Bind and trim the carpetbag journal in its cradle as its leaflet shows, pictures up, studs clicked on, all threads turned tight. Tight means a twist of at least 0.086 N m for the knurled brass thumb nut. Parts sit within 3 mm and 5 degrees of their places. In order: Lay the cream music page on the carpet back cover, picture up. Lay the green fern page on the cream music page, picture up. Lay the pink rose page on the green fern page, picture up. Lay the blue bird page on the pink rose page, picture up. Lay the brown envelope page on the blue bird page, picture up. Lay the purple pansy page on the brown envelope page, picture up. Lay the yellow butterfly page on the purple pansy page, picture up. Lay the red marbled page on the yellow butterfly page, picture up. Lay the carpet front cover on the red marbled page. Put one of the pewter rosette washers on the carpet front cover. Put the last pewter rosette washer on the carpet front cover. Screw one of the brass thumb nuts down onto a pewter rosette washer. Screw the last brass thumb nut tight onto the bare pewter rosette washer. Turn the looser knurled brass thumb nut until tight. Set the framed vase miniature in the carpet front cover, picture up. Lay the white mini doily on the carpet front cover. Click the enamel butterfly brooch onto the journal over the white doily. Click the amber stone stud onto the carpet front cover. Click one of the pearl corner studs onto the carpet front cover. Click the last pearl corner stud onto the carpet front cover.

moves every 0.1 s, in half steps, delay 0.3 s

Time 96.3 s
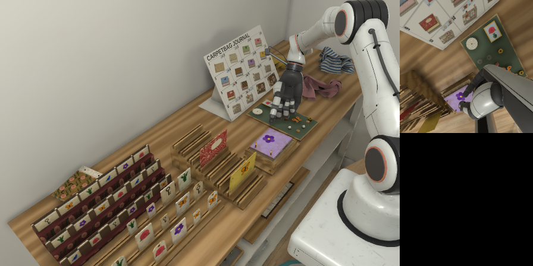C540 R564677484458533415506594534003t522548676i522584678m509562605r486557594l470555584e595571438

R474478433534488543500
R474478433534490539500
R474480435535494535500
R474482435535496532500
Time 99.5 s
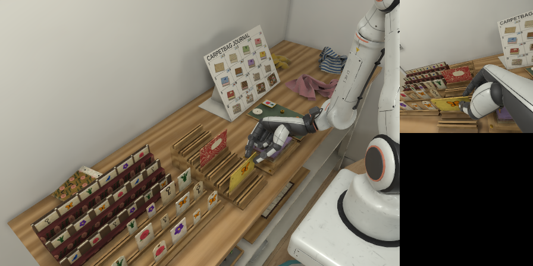C540 R539679434438562452439501579003t522548676i522584678m509562605r486557594l470555584e600543414

Rt500503501i501495500
hold
Rt500504500i501495500
Rt500506500i501495500
Ri500495500
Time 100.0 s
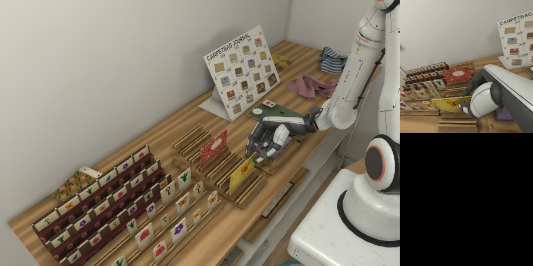C540 R539678434438562452439501579001t522549677i523581678m509562605r486557594l470555584e600543413

Rt500505500i500495500
R502494500t500506498i500494498r500500499
R502488502t502519493i504481492m500500497r500500496l501501497
R504476504t503531487i506469485m500500495l501501496
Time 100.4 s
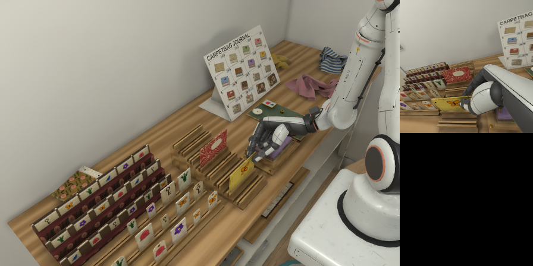C540 R539678434438562452439501579000t522555677i523576679m509562605r486557594l470555584e600543413

R508466505t504534484i507466482r500500496
R507464507t504534485i506465483m500500495r500500496l501501496
R506472505m500500496r500500496
R504482502m500500496r500501496l501501497
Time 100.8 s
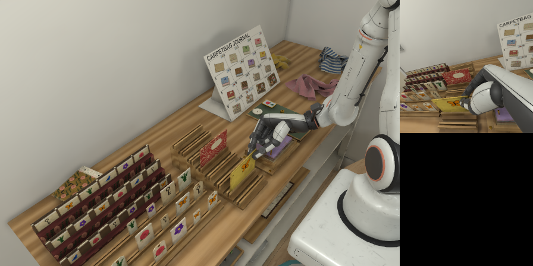C540 R539675435438562452439501580000t522557676i524574678m509562601r486557590l470556581e600541411

Rm501500496r500501496l500501497
Rm501500496r499501496l500501497
Rm500500496r499501496l500501497
Rm500500496r499501497l500501497
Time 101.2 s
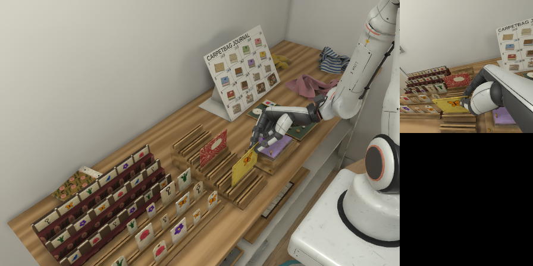C540 R541669436438563452439501580000t521557676i523574678m509562596r486558586l470557577e601537405

hold
R500498500m500502498r500502498l500501499
R502494502498498500500
R506490505496498500500
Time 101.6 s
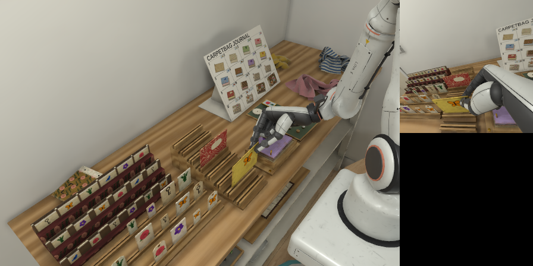C540 R541670436438562452439501579000t521557676i523574678m509562591r486559581l469559573e601537405

R511490511488496497500
R514490519483492492500
R519492528475490490500
R523494532469490487500
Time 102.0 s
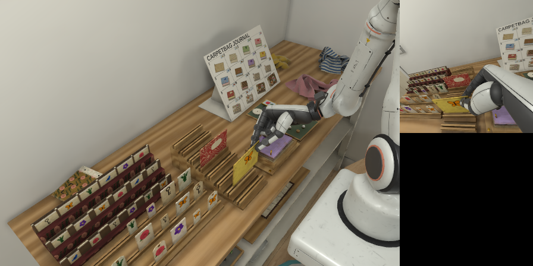C540 R541668437439561450438503579000t521557676i523574678m509564589r486560580l469560573e601537405

R527498535466488483500
R528500539464486476500
R528502545462488472500
R525506549465488470500
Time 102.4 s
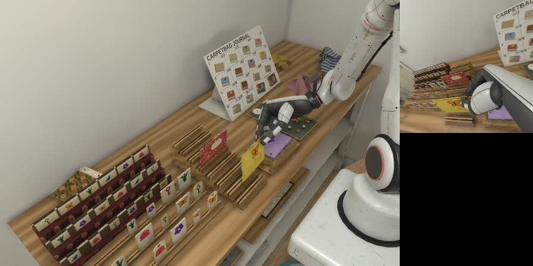C540 R547667442448554434434524571000t521557676i523574678m509564589r486560580l469560573e601539408

R521510552467488467500
R519512554471490465500
R517512556473492463500
R515514558476492460500
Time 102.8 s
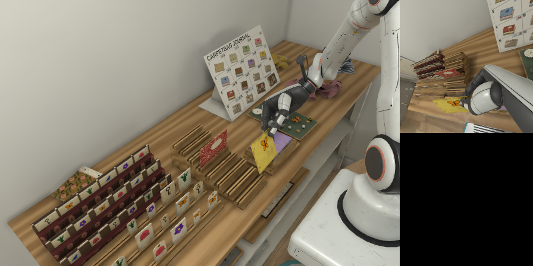C540 R554667452464542416437556554000t521557676i523574678m509564589r486560580l469560573e600547418

R513516557478494458500
R511518553480496458500
R509520549484496456500
R509520549486498454500
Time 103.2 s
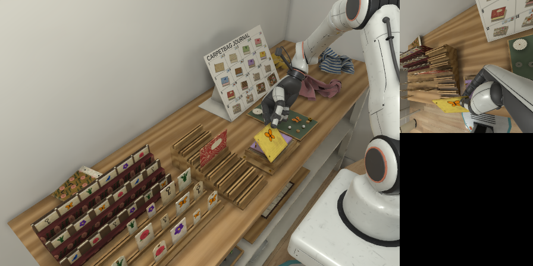C540 R558670464479531407456581537000t521557676i523574678m509564589r486560580l469560573e596558429

R508522545488500453500
R506526541488502453500
R503526532492504459500
R504524522493504467500
